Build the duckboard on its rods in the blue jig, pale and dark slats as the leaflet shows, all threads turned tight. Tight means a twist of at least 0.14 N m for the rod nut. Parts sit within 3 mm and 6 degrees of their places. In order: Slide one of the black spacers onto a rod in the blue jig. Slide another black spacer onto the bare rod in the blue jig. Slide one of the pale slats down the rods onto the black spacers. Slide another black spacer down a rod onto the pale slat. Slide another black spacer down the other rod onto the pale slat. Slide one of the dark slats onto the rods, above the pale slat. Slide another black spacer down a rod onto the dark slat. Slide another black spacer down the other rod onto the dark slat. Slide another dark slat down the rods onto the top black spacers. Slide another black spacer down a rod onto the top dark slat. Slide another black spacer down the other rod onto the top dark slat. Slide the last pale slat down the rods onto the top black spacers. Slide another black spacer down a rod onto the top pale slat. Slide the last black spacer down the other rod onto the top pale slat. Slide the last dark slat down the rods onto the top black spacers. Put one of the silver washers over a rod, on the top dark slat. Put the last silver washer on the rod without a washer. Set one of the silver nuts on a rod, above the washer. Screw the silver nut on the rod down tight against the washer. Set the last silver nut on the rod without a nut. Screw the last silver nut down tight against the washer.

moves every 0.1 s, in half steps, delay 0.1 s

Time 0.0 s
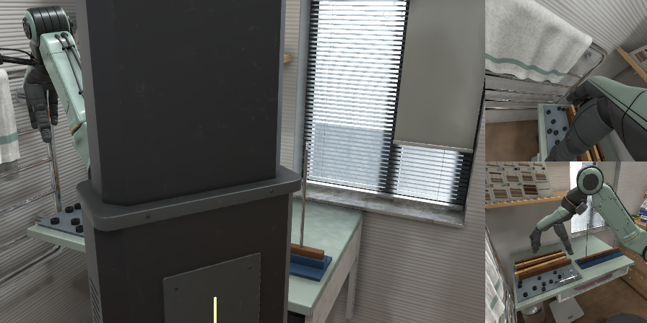C518 R386570512500600500451500587115t519487648i527625649m505626650r484626645e448571443

hold
Rm500498500
Ri497500500m500477498r500488501
Ri495500500m501448482r500451492
Ri493500499m502436455r502430465
Rm502454450r503441438
Rm502481465r504473445
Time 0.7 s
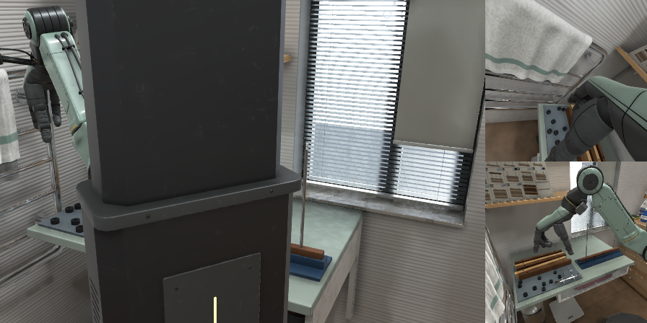C518 R386570512500600500452500587086t519487648i521622649m506562618r484562623e448571443

hold
Rm500498492r500500491
Ri500501500m500499494
R504504504501504501500t500503501i500497500m500500496
R511510512500512503500t500507501i500494500
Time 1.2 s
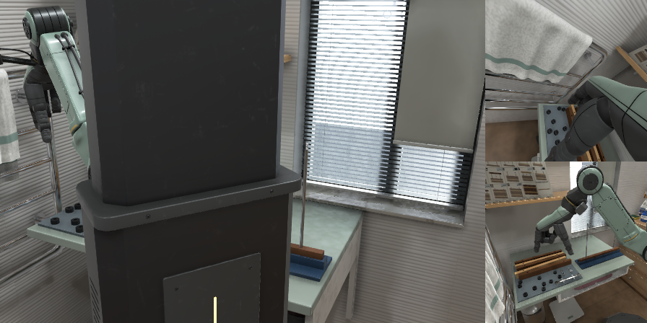C518 R386570512500600500453500588079t520487648i520620650m508552590r487548580e448571442

R519516518501520504500t500510501i500491500
R523520522503526506500t500511500i500490500
R526522525504530507500t500510500i500490500
R527524527504530507500t500510500i500490500
R526524525503530506500t500510500i500490500
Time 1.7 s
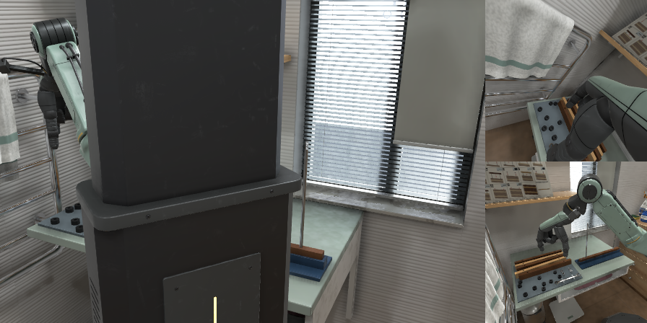C518 R392575518495600502473496596058t520502649i520606650m508553590r487548580e452572439

R526524525503530506500t500511500i500489500
R524524527504530507500t500511500i500489500
R524526527504530507500t500510500i500489500
R524528524503530506500t500510500i500489500
R524528524504530504500t500510500i500495500
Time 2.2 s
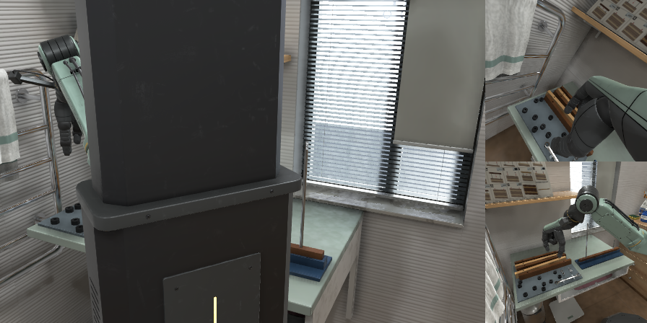C518 R398582525489599507502494600033t520518649i520589650m508553590r487548580e456572435

R524528524505530506500t500510500i500496500
R524528524504530507500t500506499i501491498m500500499r500500499
R524528524503528506500t500499500i500498500m500500499r499500500
R524530524503528506500t499500500m500500501r500500501
R523532525503530506500t500505500i500497500m500499500r500501500
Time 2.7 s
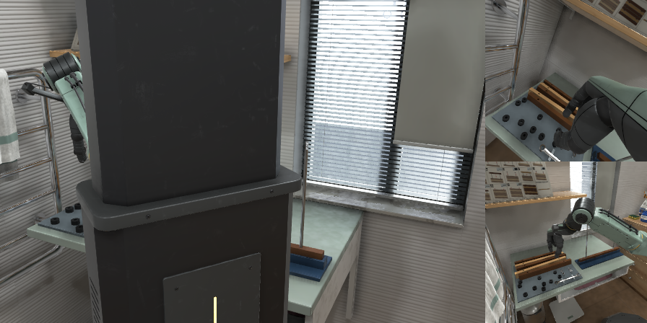C518 R406591533486598513533492594021t519527649i520582650m508552589r486548580e457572433

R523532525503530506500t501517496i502485496m500500497r500500497
R523530522504530507500t500501500i499500500m500501500r500499500
R522530521504530507500i499507501m500501501r500500501
R522532521503530506500m500500502r500500502
R522532524503530506500
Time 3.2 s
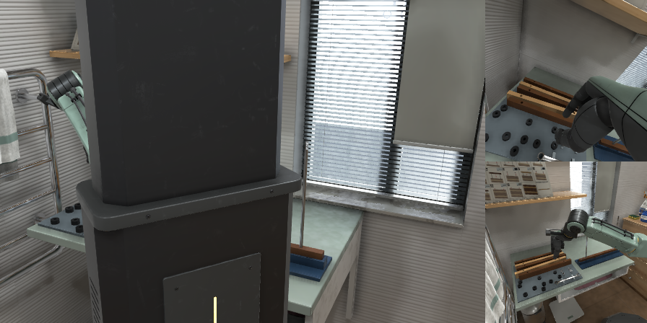C518 R412600539484597520559493580017t519531648i520582650m508553589r486548580e456572435

R520532522503530506500
R520532522503530506500
R520532519503530506500
R520532519503530506500
R519532521503530506500
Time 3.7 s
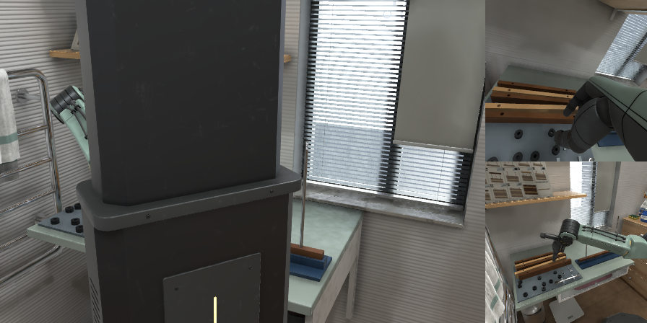C518 R417608545485595526578495562019t519530649i520583650m508553590r486548580e454572438

R519532521503530506500
R518530519503528506500
R518530516503526506500
R514524515501520504500
R511516512501514501500
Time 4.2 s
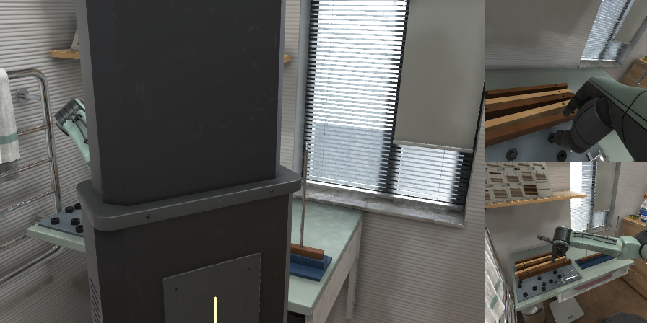C518 R423617551487594533593500538019t519530649i520583650m508553590r486548580e450571445

R505508506501510501500
R501502501
hold
hold
R501500501
hold
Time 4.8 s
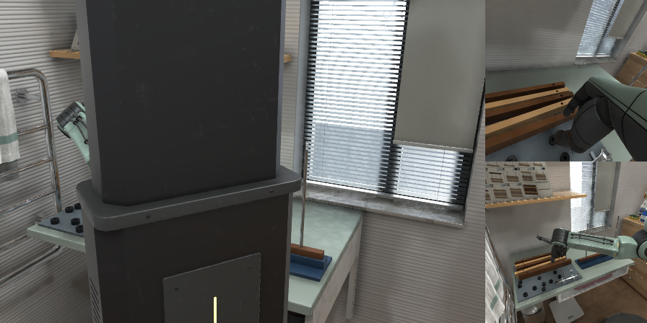C518 R424618552488593534594500534019t519530649i520583650m508553590r486548580e450571446

B500500501
R503500500 B500500503
B500500504
R503500500 B500500504
R504500502500502500500 B500500505
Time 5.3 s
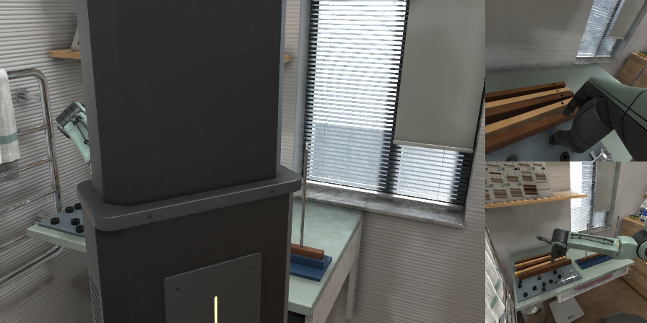C518 R423618551488593534594500535019t519530649i520583650m508553590r486548580e450571446

R508500503 B500500506
R508500503500502500500 B500500507
R511500503500502500500 B500500508
R513500505500502500500 B500500508
R515500505500504500500 B500500509
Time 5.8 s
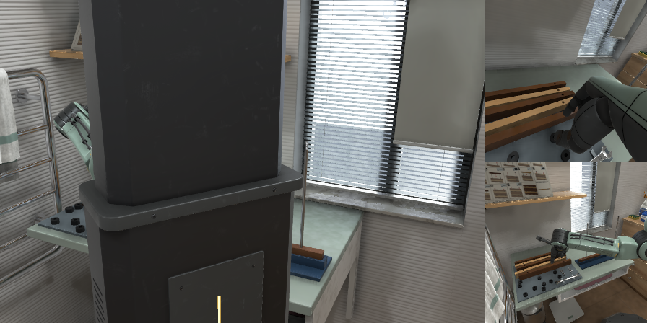C518 R422618551487593534594500535019t519530649i520583650m508553590r486548580e449571445

R515500505 B500500510
R515498505500504500500 B500500511
R517498506500504500500 B500500512
R521500508500504500500 B500500512
R524500508500504500500 B500500513
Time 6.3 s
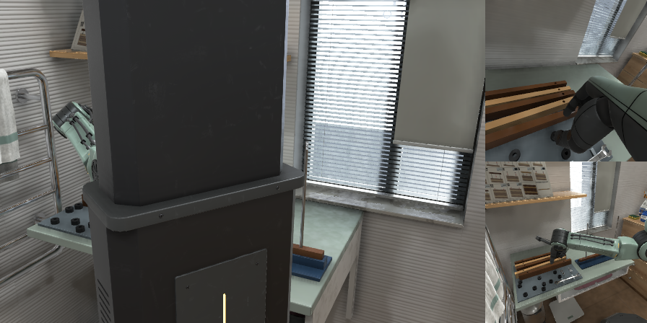C518 R421618551487593533593500536019t519530649i520583650m508553590r486548580e448571445

R524500508501506499500 B500500514
R524500508501506499500 B500500515
R524500508500506500500 B500500515
R527500508500506500500 B500500516
R529500511500506500500 B500500517
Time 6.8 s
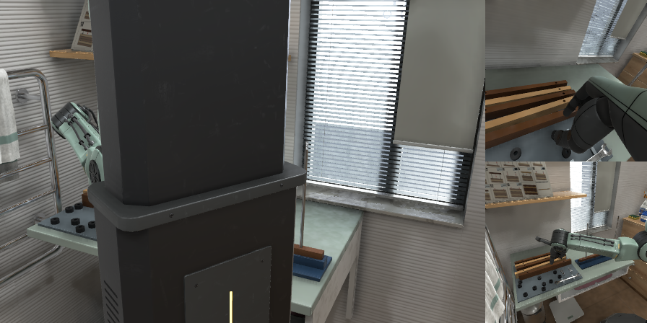C518 R420618551487593534593500536019t519530649i520583650m508553590r486548580e448571444

R529500511499506499500 B500500517
R531500510499506499500 B500500517
R532500511500508500500 B500500518
R535500511501508499500 B500500520
R533500513501508499500 B500500520
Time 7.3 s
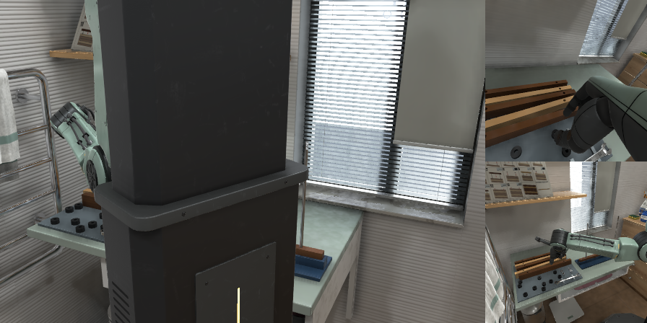C518 R420618550487593533593500537019t519530649i520583650m508553590r486548580e447571444

R535500511500508500500 B500500520
R536498513500508500500 B500500520
R539500513500508500500 B500500521
R539500513500508500500 B500500522
R539500513500508500500 B500500522
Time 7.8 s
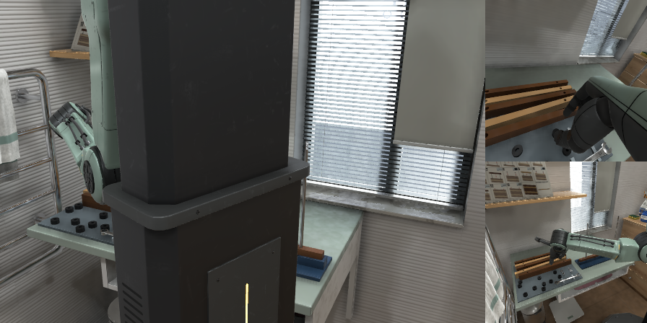C518 R419618550486593533593501537019t519530649i520583650m508553590r486548580e445571443

R538500514501508499500 B500500522
R540500514501510499500 B500500523
R542500516500510500500 B500500524
R542500516500508500500 B500500524
R543500515501510499500 B500500523
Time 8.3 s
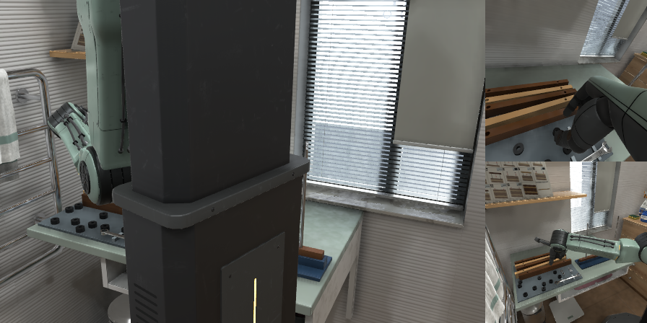C518 R418618550486593533593501538019t519530649i520583650m508553590r486548580e444571442

R545500513501510499500 B500500524
R545498516500510500500 B500500524
R545500516499510499500 B500500524
R545500516499510499500 B500500524
R545500516500510500500 B500500525
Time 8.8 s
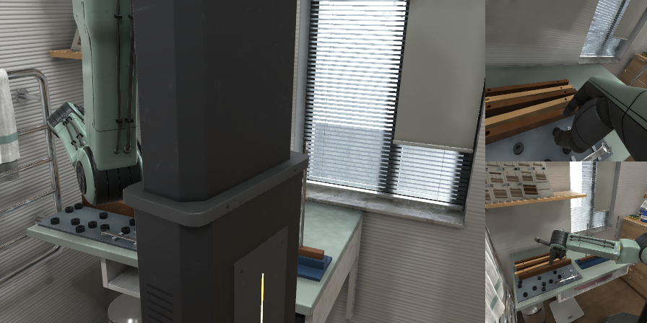C518 R418618550486593533592500538019t519530649i520583650m508553590r486548580e443571442

R545498516501510499500 B500500525
R545498516501510499500 B500500525
R546500518500510500500 B500500525
R546500518500510500500 B500500525
R547500516501510499500 B500500525
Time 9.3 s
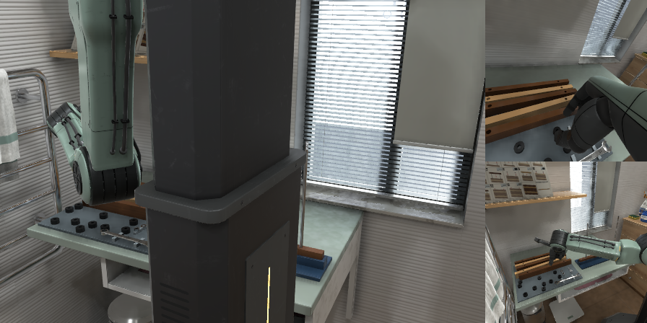C518 R418618550486593533592501538019t519530649i520583650m508553590r486548580e441570441

R547500516501510499500 B500500525
R546500518500510500500 B500500525
R546498518500510500500 B500500524
R546500518501510499500 B500500524
R545500516501510499500 B500500524
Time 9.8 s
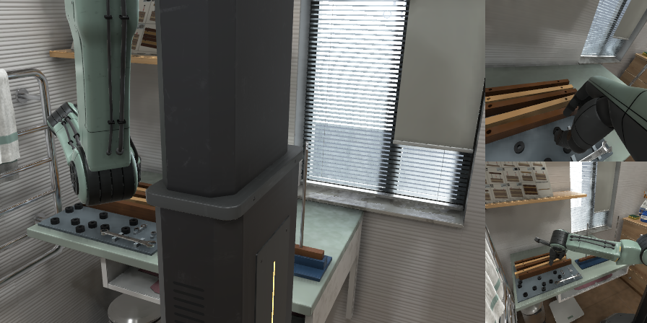C518 R418618550486593533592501539019t519530649i520583650m508553590r486548580e441570440

R546500515499510499500 B500500524
R546500515499510499500 B500500524
R545500516501510499500 B500500523
R545500516501510499500 B500500523
R543498515500510500500 B500500523
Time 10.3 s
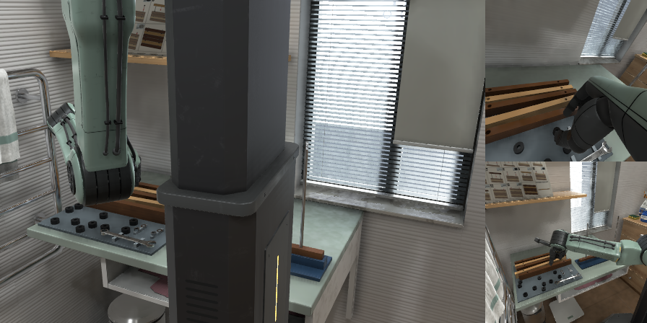C518 R418618550486593533592500538019t519530649i520583650m508553590r486548580e440570439

R542498516500510500500 B500500523
R542500516500510500500 B500500522
R542500516500510500500 B500500521
R540500514501510499500 B500500521
R540500514501508499500 B500500521
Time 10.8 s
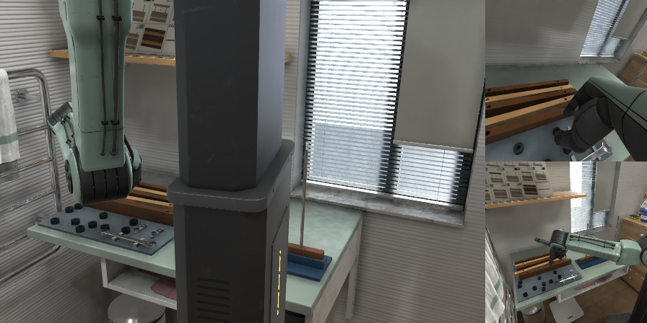C518 R418618550486593533593501538019t519530649i520583650m508553590r486548580e439570439

R540500514500508500500 B500500520
R538498514500508500500 B500500519
R538498514501508499500 B500500519
R536500513501508499500 B500500519
R535500511500508500500 B500500518
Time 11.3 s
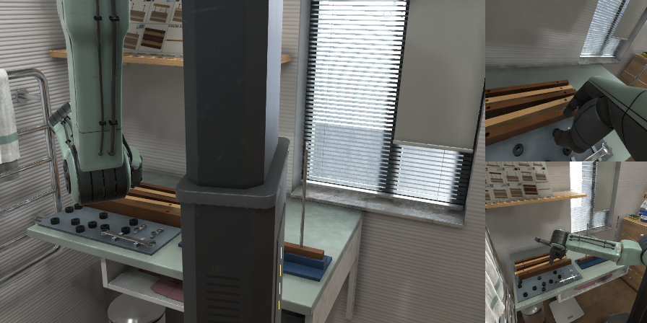C518 R419618550486593534593500538019t519530649i520583650m508553590r486548580e438569439

R535500511499508499500 B500500517
R535500511499508499500 B500500517
R532500511500508500500 B500500516
R531500510500506500500 B500500515
R529500511501506499500 B500500514
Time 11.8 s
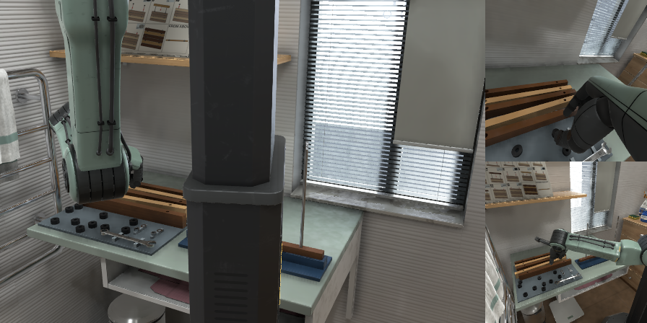C518 R419618550486593533593500537019t519530649i520583650m508553590r486548580e438569439

R529500511501506499500 B500500514
R528500510500506500500 B500500513
R525498510500506500500 B500500513
R524498508500506500500 B500500512
R524500508500506500500 B500500511
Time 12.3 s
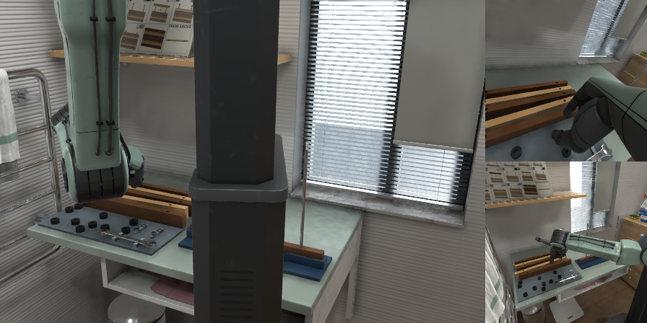C518 R420618550487593533593500537019t519530649i520583650m508553590r486548580e437569439

R522500507 B500500509
R521500508500504500500 B500500509
R520500507500506500500 B500500508
R517500506 B500500507
R515500505501502499500 B500500507
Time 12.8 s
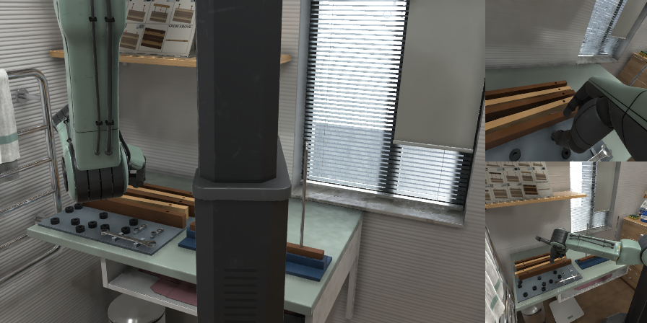C518 R421618551487593533593501536019t519530649i520583650m508553590r486548580e437569439

R514500503501504499500 B500500506
R511500503 B500500505
R511500503500502500500 B500500504
R510500502 B500500503
R508500503500502500500 B500500502
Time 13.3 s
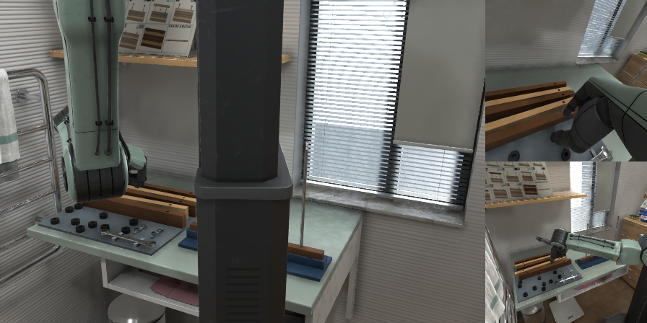C518 R422618551487593534594500535019t519530649i520583650m508553590r486548580e437568439

R506500503
R507500502
R510500502500502500500
R510498502 B501500500
R507498502 B503500500
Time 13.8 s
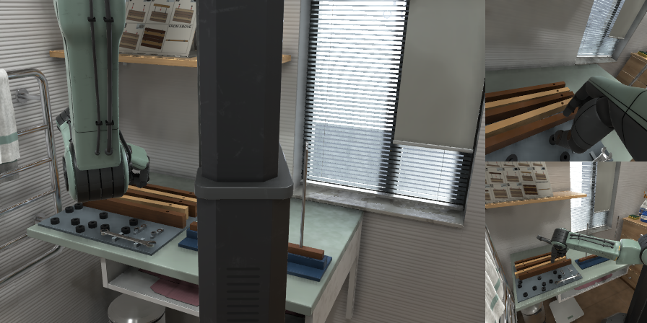C518 R424618552487593534594500534019t519530649i520583650m508553590r486548580e438568439

R507500502 B504500500
R508500500 B504500500
R510500499 B505500500
R513500499 B506500500
R513500499 B507500500
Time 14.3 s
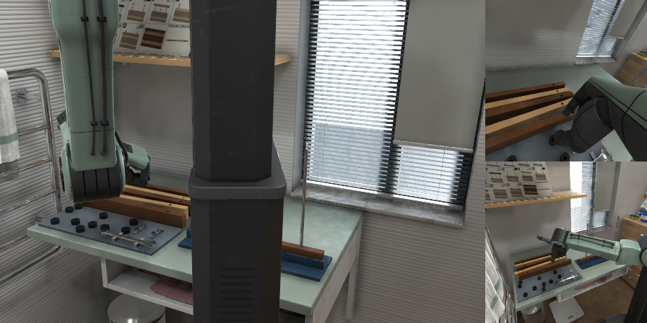C518 R424618552488593534594500534019t519530649i520583650m508553590r486548580e436569438

R514500501 B507500500
R515500502 B508500500
R517500501 B509500500
R520500501 B510500500
R521500500 B511500500
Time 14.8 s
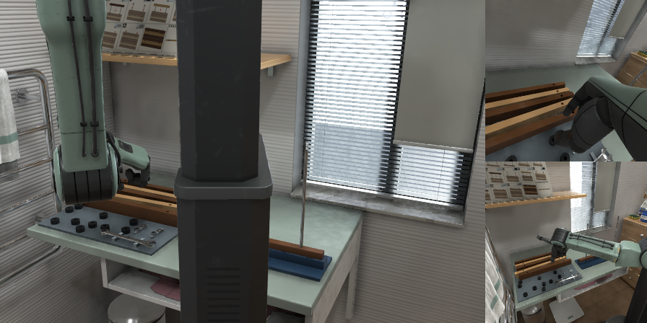C518 R424618552487593534594500534019t519530649i520583650m508553590r486548580e434569437

R524500500 B512500500
R524500500 B512500500
R524500500 B512500500
R527498500 B513500500
R528498501 B514500500
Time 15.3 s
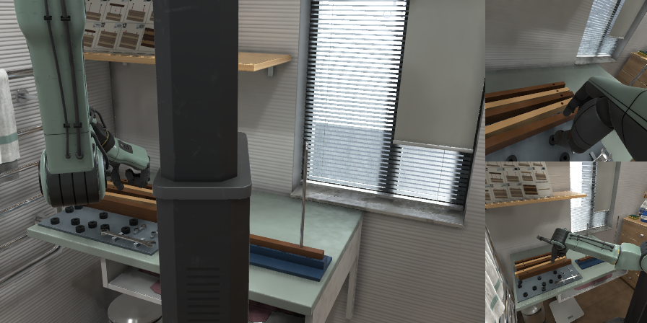C518 R424618552487593534594500534019t519530649i520583650m508553590r486548580e428570435

R527500503 B515500500
R528500501 B515500500
R530500500 B515500500
R533500500 B515500500
R533500500 B516500500
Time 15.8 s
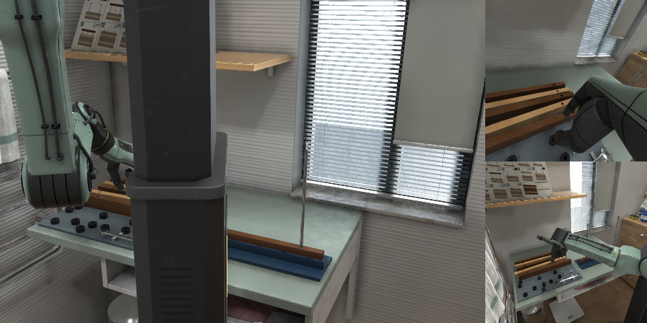C518 R424618552487593534594500534019t519530649i520583650m508553590r486548580e423570434

R533500500 B516500500
R531500501 B517500500
R534500501 B517500500
R534500501 B517500500
R534498501 B517500500
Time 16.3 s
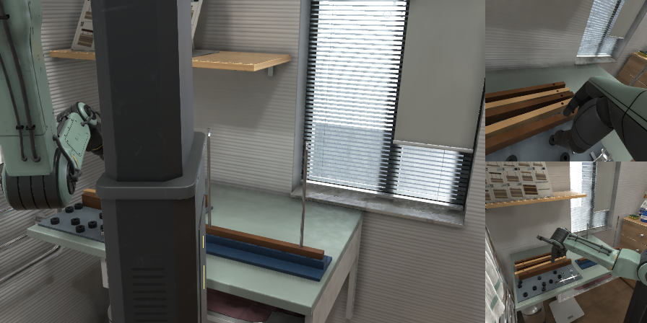C518 R424618552487593534594500534019t519530649i520583650m508553590r486548580e416570433

R533498500 B517500500
R533500500 B517500500
R534500501 B517500500
R534500501 B517500500
R533500500 B516500500
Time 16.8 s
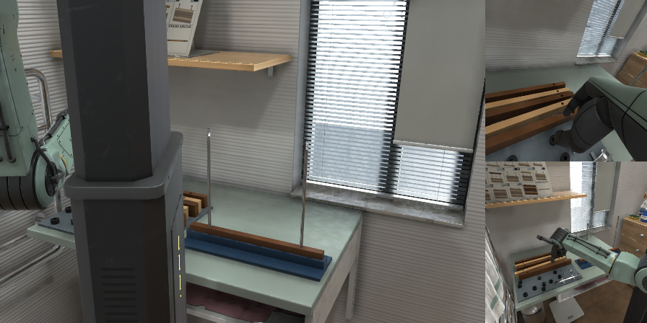C518 R424618552487593534594500534019t519530649i520583650m508553590r486548580e407570432

R533500500 B516500500
R533500500 B516500500
R533500500 B516500500
R531498501 B516500500
R528498501 B516500500
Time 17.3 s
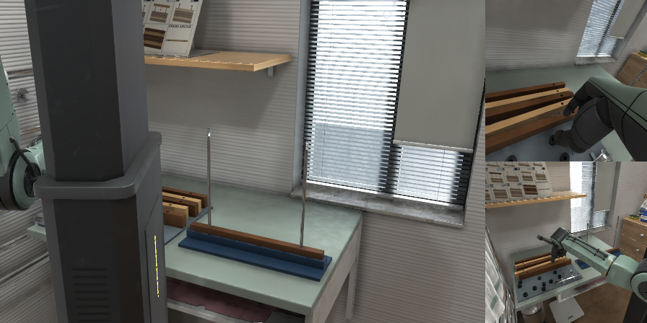C518 R424618552487593534594500534019t519530649i520583650m508553590r486548580e400570432

R528500501 B515500501
R530500500 B514500501
R530500500 B514500500
R527500500 B513500500
R524500500 B513500500
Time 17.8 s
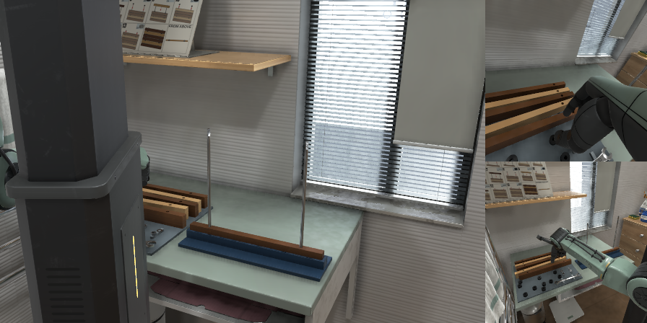C518 R424618552487593534594500534019t519530649i520583650m508553590r486548580e395570432

R523500501 B512500500
R523500501 B511500500
R521498502 B511500500
R520498501 B510500500
R518500499 B509500500
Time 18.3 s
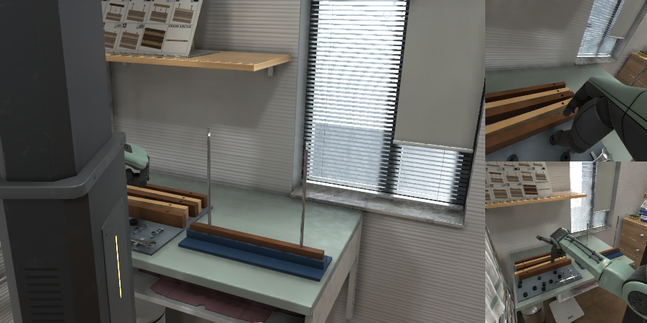C518 R423618552487593534594500534019t519530649i520583650m508553590r486548580e389570433

R518500499 B508500500
R516500499 B508500500
R513500499 B507500500
R511500500 B506500500
R508500500 B505500500
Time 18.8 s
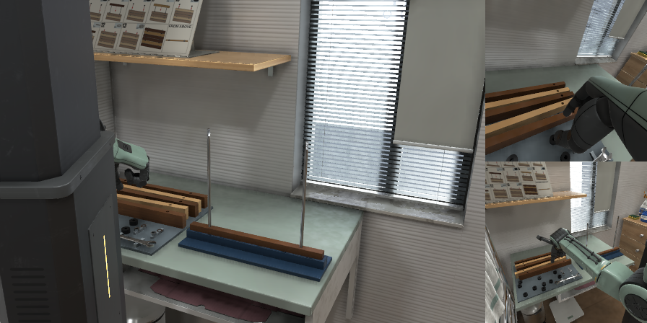C518 R423618552487593534594500534019t519530649i520583650m508553590r486548580e386570434

R508500500 B504500500
R508500500 B503500500
B502500500
R503500500
B501500500
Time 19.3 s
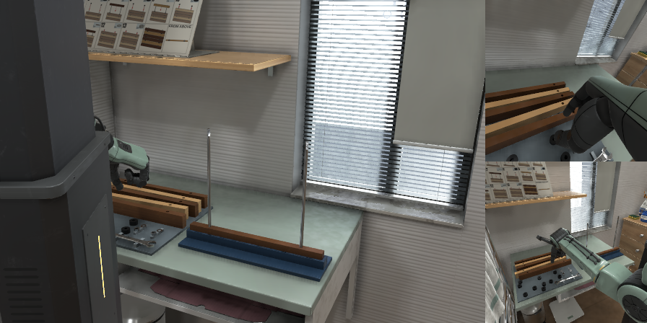C518 R423618552487593534594500534019t519530649i520583650m508553590r486548580e384570434

hold
B500500499
B500500498
B500500497
R499500501 B500500496
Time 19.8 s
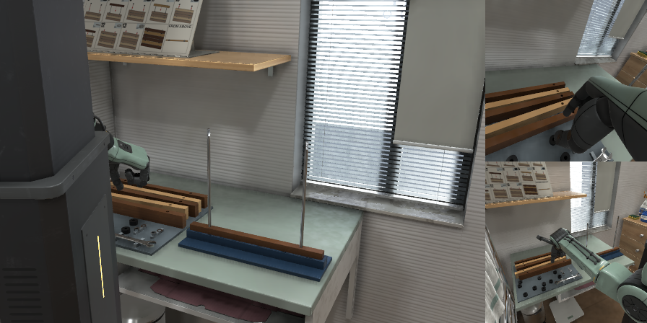C518 R424618552488593534594500534019t519530649i520583650m508553590r486548580e384570434

R496500501 B500500495
R493498501500498500500 B500500495
R492498500 B500500494
R490500501500498500500 B500500493
R490500501 B500500492
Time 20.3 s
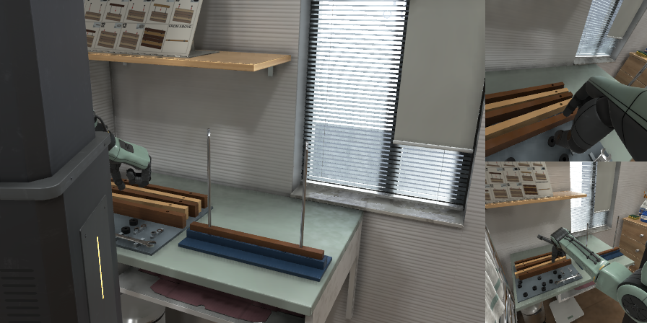C518 R425618551488593534594500533019t519530649i520583650m508553590r486548580e384570434

R487500501500498500500 B500500492
R486500502500496500500 B500500492
R484500504500496500500 B500500491
R481500503500496500500 B500500489
R483500502500496500500 B500500489
